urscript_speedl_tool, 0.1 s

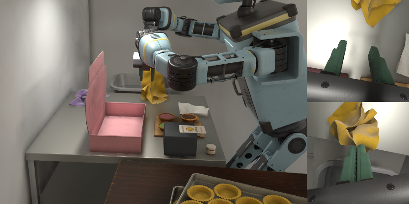R 0 386 1647, 1 98 -22, -92 -8 -39, 1. L -16 429 1458, 1 91 42, 100 0 -3, 37. Base. Camera 580, 1 35 94, 100 -3 0

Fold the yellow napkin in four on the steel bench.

speedl(in_tool([0.029, 0.023, -0.148, -0.06, 0.33, 0.38]), a=5) # right
rq_move(255) # right
speedl(in_tool([-0.012, -0.029, -0.084, -0.03, 0.36, -0.02]), a=5) # left
rq_move(170) # left
set_base([0.000, 0.000, 0.00])
